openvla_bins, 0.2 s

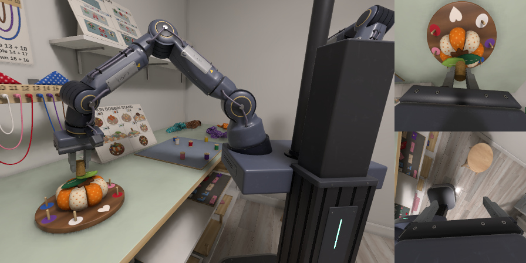R 673 -221 1040, -3 97 23, 99 0 12, 110. L -360 104 550, -29 86 43, -64 16 -75, 25. Base. Camera 378, 3 -97 -23

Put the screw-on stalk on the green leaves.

128 128 128 128 128 128 255 128 128 128 128 128 127 82 128 128 128
